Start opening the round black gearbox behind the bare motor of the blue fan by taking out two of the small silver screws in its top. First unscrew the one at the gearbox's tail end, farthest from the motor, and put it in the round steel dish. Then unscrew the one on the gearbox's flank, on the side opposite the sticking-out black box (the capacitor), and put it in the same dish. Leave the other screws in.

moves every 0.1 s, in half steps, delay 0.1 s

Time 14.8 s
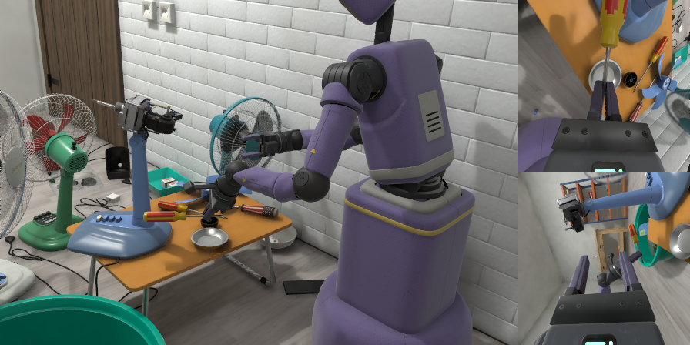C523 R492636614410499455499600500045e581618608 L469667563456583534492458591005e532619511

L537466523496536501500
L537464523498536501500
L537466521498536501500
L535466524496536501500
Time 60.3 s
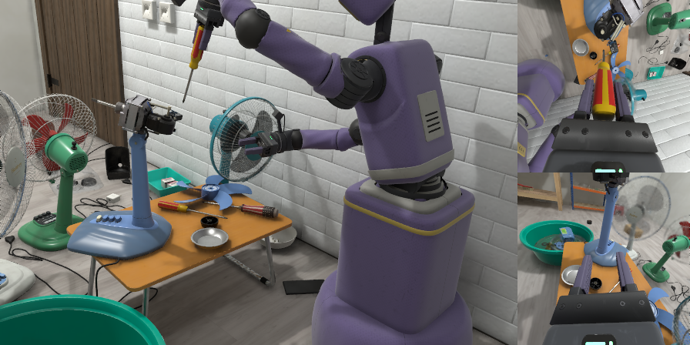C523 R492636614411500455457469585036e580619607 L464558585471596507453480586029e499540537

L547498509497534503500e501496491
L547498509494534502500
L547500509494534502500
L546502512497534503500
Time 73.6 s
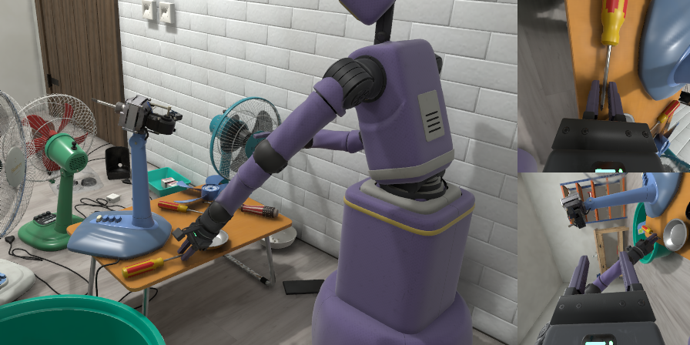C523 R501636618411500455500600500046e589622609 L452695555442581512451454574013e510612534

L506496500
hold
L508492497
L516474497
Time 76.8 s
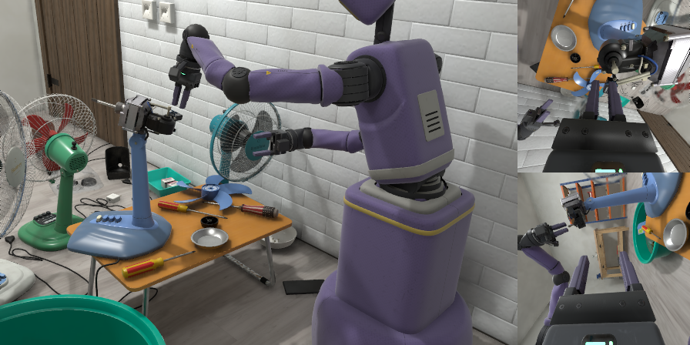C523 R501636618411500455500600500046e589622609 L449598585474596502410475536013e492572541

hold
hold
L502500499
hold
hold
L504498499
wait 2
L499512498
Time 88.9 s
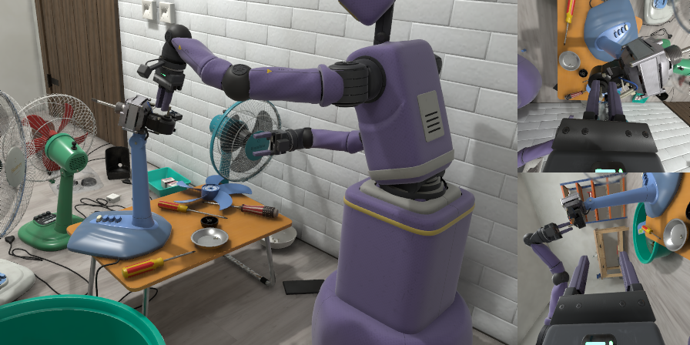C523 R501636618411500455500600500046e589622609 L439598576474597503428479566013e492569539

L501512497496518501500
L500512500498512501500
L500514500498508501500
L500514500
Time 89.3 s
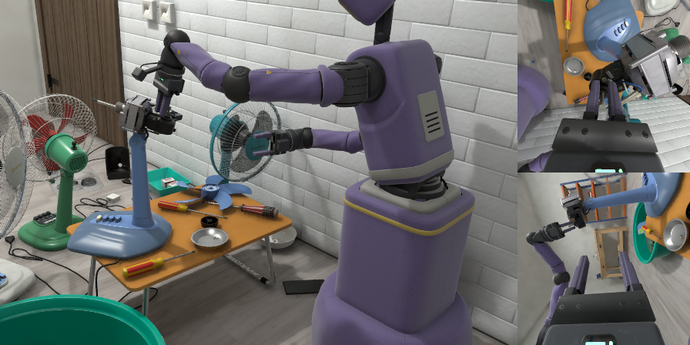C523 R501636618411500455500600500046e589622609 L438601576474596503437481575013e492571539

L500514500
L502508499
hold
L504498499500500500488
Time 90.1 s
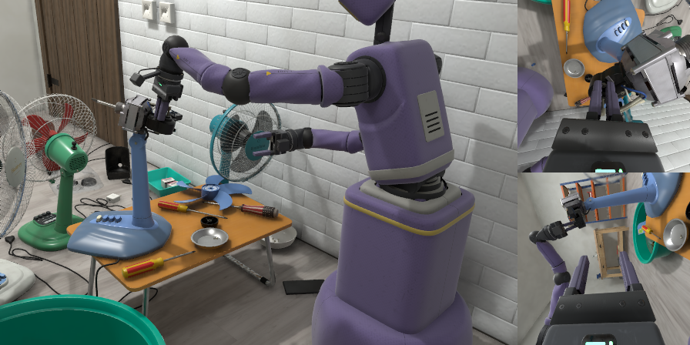C523 R501636618411500455500600500046e589622609 L437604576474596503438481576007e492572539

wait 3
L504498499504486501500
L504498499508472499500
L504498499508466499500
L506496500508466499500
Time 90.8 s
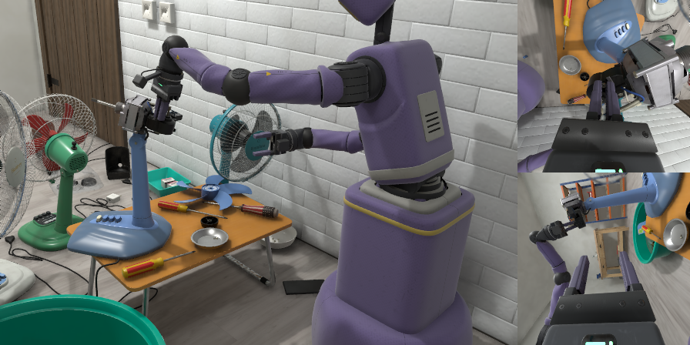C523 R501636618411500455500600500046e589622609 L437604576474596503428479566007e492572539

L506496500510466499500e502496506
L506496498508470499500
L506492498504482501500
L508488499
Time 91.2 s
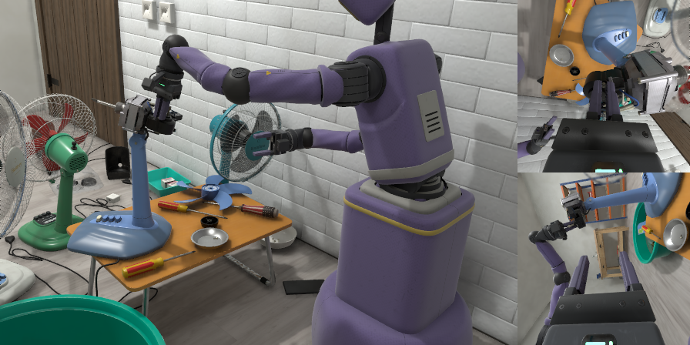C523 R501636618411500455500600500046e589622609 L437604576474597502415476546007e492571539

L510478499
L512470498500500500500
L516460497
L523452494
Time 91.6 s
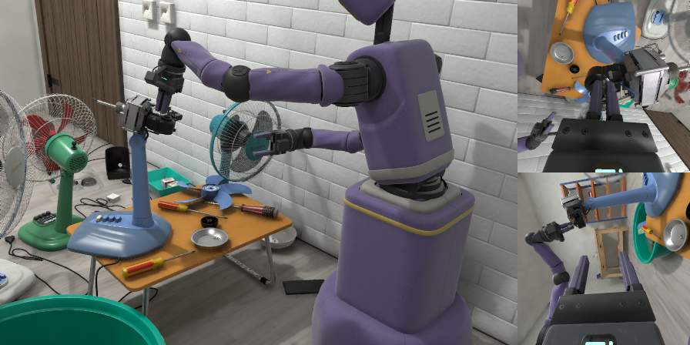C523 R501636618411500455500600500046e589622609 L439598576474596502414475545007e492570539

L548464486
L573484478502502499500
L587504469502504499500
L587522469500506500500
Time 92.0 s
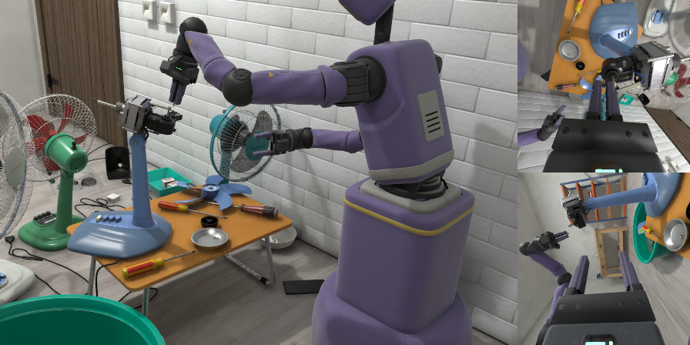C523 R501636618411500455500600500046e589622609 L450593572472596504415474546007e492570531

L566546478500506500500e517512437
L544570485500506500500
L523588492502506499500
L509600497502506499500
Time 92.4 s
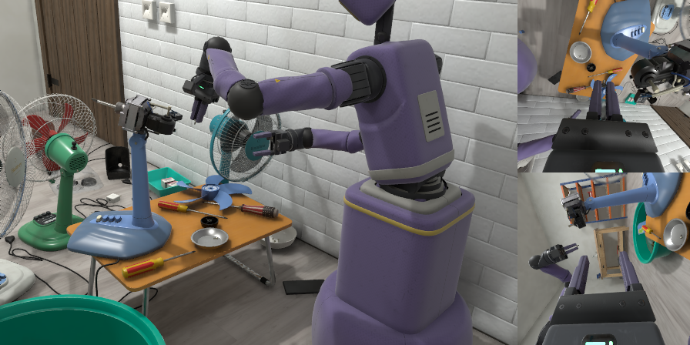C523 R501636618411500455500600500046e589622609 L463605568471596505418472549007e496573516

L504604499501506502500
L503602501501506504500
L505602503503508503500
L505604503503508503500
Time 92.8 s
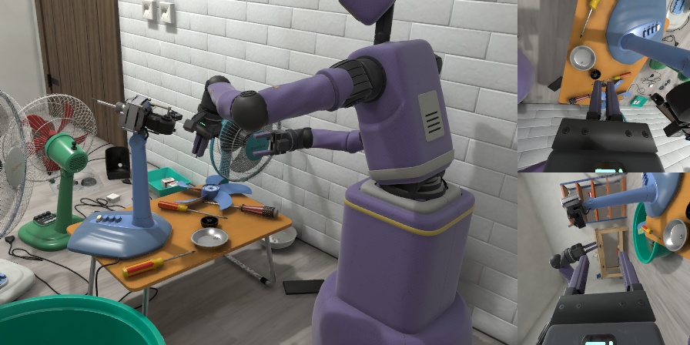C523 R501636618411500455500600500046e589622609 L463628568470595507420471553007e498579512

L511604507502508506500
L515602512502510506500
L518600517504512505500
L523598520504514507500e508548531
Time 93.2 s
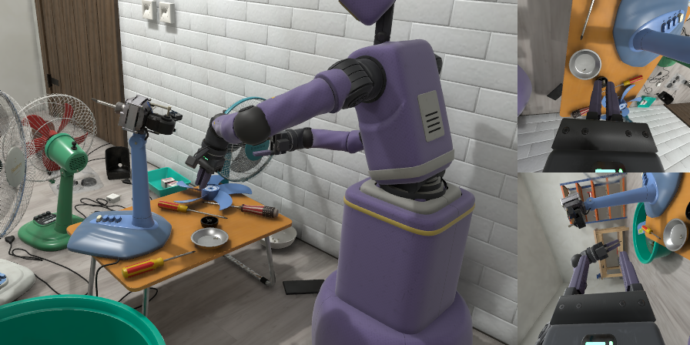C523 R501636618411500455500600500046e589622609 L465652570468594510425468558007e499587515

L523594520503514508500e510548535
L521590518502512506500e515552537
L521582518504512505500e519550538
L518570515504510505500
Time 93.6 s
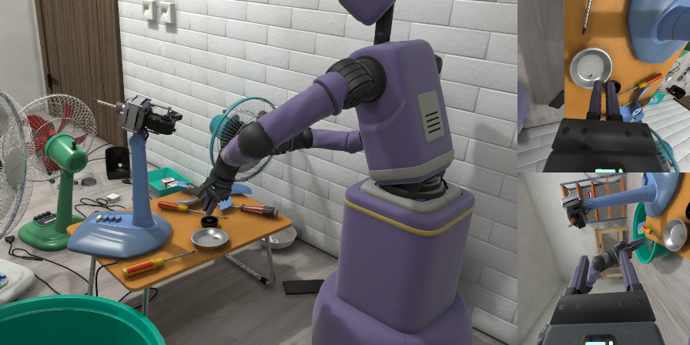C523 R501636618411500455500600500046e589622609 L469673575465593516432464564007e502598521

L516556511501508504500
L514544510501506504500
L508522506501504502500
hold
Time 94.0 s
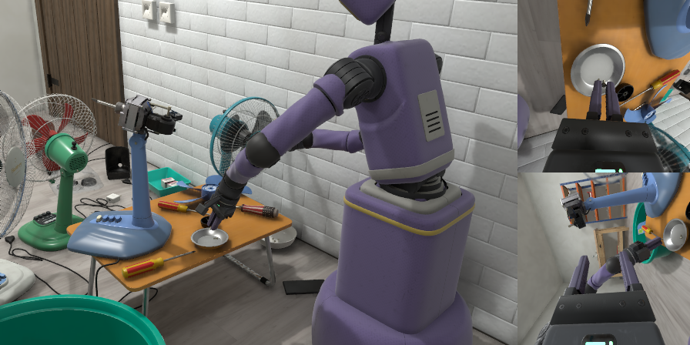C523 R501636618411500455500600500046e589622609 L472685577464591519437461567007e506606527

hold
L502498499
hold
L502500499
L502514499
L502528499
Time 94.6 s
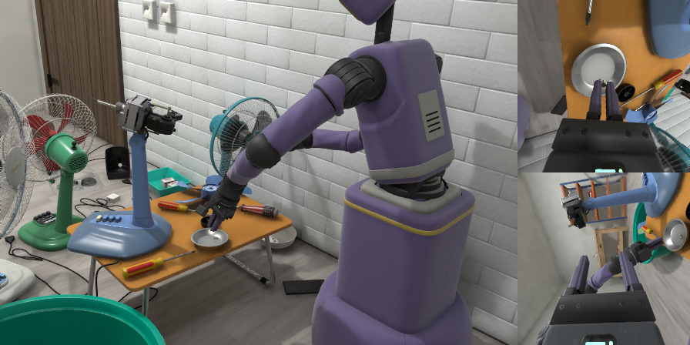C523 R501636618411500455500600500046e589622609 L472685577464591519437461567007e506606528

L502532499
L502528499
L502522499
L502514499
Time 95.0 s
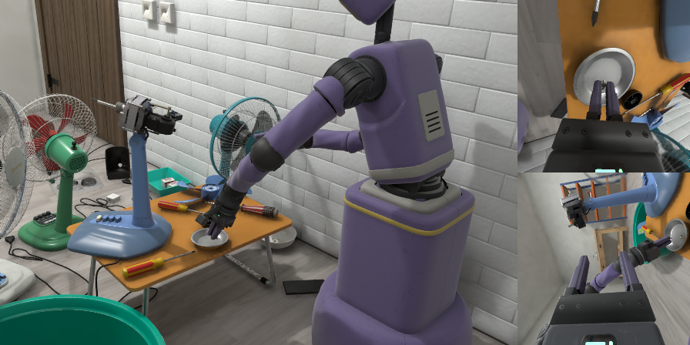C523 R501636618411500455500600500046e589622609 L472693577464591519437462567007e509610533

L502506499
L504500499501500502510
L504496499501500502506
hold
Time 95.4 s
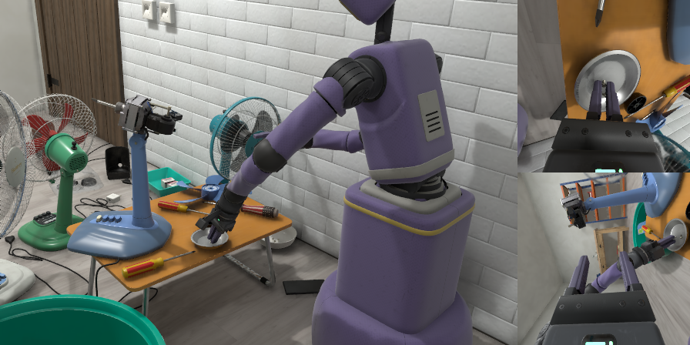C523 R501636618411500455500600500046e589622609 L472695577464591519437461567007e510611535

hold
hold
hold
hold
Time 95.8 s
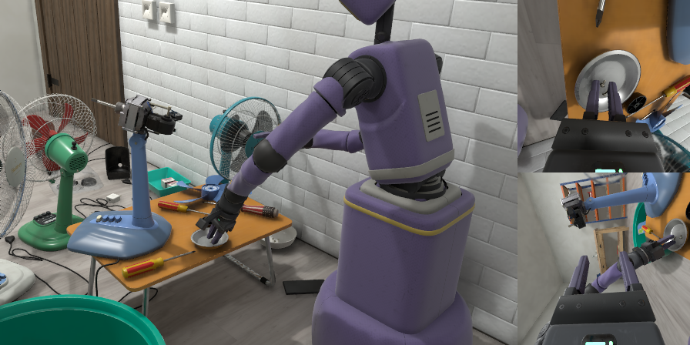C523 R501636618411500455500600500046e589622609 L472695577464591519437461567013e510611535

hold
L502496499
hold
hold
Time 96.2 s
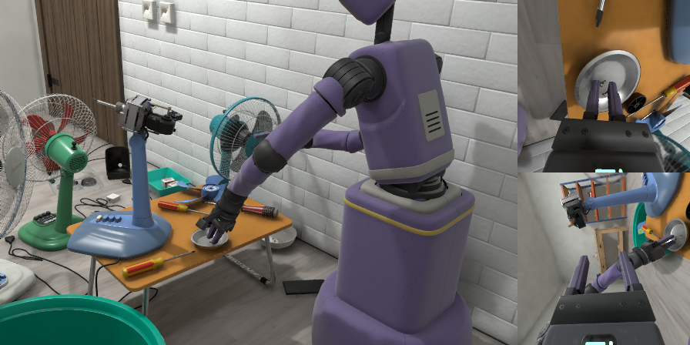C523 R501636618411500455500600500046e589622609 L471695577464591519437461567013e510611535

L504492499
L509474497
L515454493
L521434489e475464451
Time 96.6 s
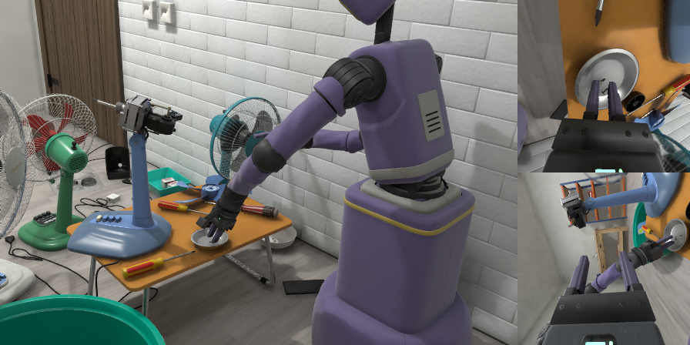C523 R501636618411500455500600500046e589622609 L472693577463591519437461567013e509610532

L525418487500500500527
L525416487
L525420487
L523426488
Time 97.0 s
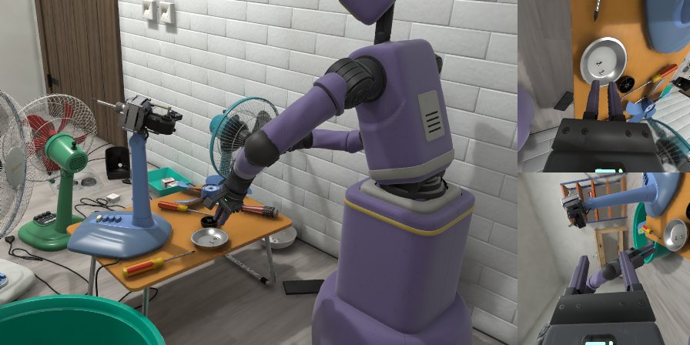C523 R501636618411500455500600500046e589622609 L477677574463591519437461567018e505601520

L520436489
L516446492
L513458494
L507476496
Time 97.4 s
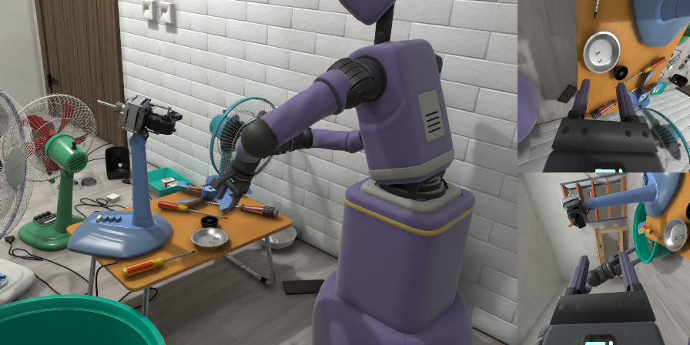C523 R501636618411500455500600500046e588622609 L481662572463591519437461567040e503593513

hold
hold
L502498499
hold
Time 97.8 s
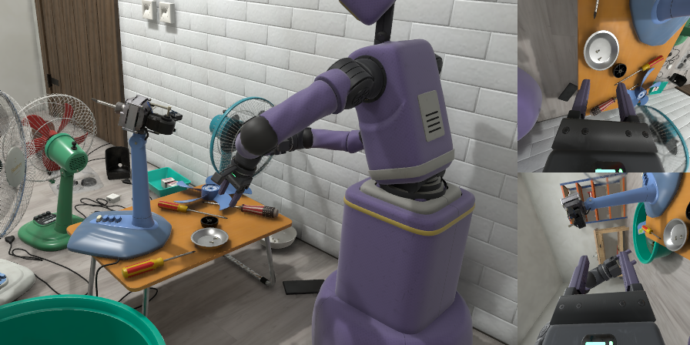C523 R501636618411500455500600500046e589622609 L482659572464591519437461567040e503592512

hold
hold
hold
hold
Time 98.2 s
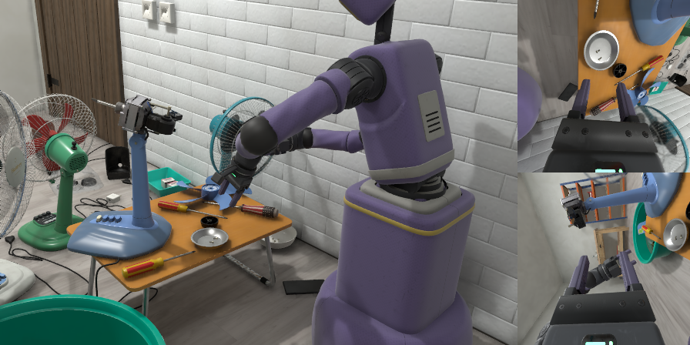C523 R501636618411500455500600500046e589622609 L482659572464591519437461567040e503592512

hold
hold
hold
hold
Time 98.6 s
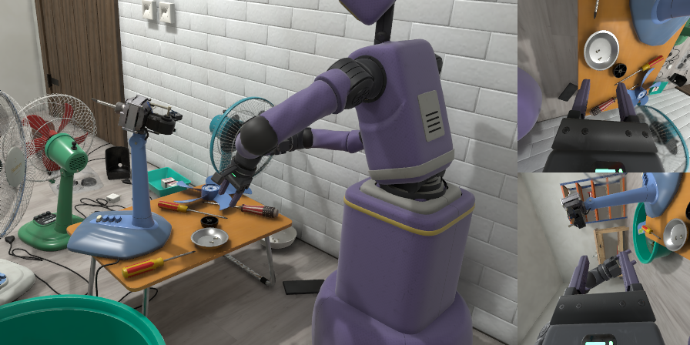C523 R501636618411500455500600500046e589622609 L482659572464591519437461567040e503592512

hold
hold
hold
hold
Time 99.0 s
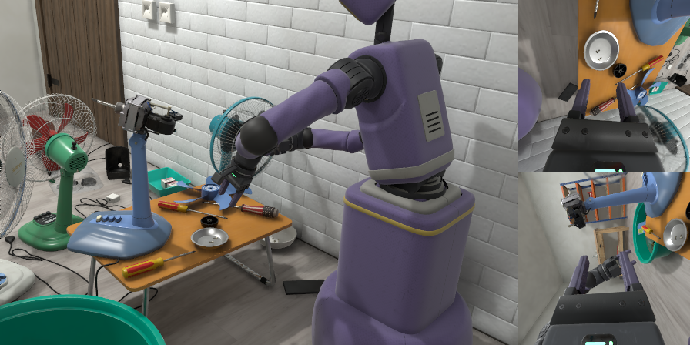C523 R501636618411500455500600500046e589622609 L482659572464591519437461567040e503592512

done
